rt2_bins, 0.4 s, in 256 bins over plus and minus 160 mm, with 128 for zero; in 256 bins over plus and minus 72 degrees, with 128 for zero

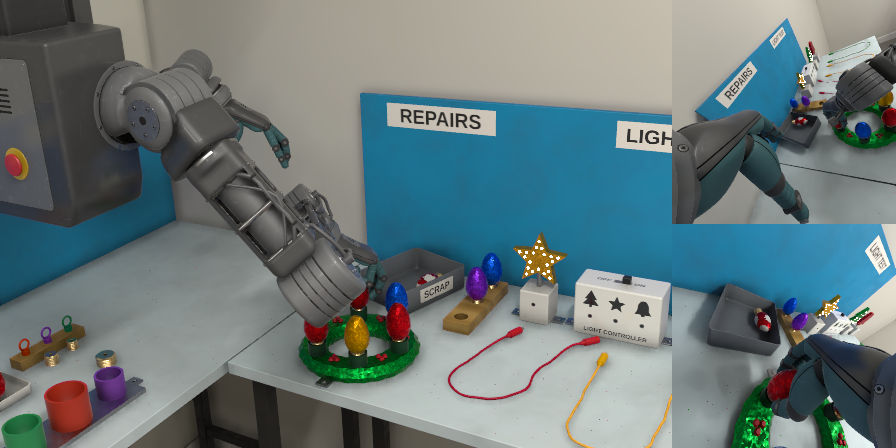R 435 -298 897, 1 1 -100, 70 -72 0, 35, tips 13 21 124, 25 70 125, 6 72 125, -10 43 56. L 456 -60 1126, 0 -3 -100, -61 79 -2, 96, tips 15 12 123, 21 -106 124, 4 -106 125, -13 -107 122. Camera -809 -1073 1610, 78 51 -36, 53 -85 -6

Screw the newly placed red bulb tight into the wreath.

0 128 128 128 128 128 93 207 131 129 127 127 128 129 128 127 128 128 128 128 128 128 128 128 128 128 0 128 128 128 128 128 128 128 128 128 128 128 128
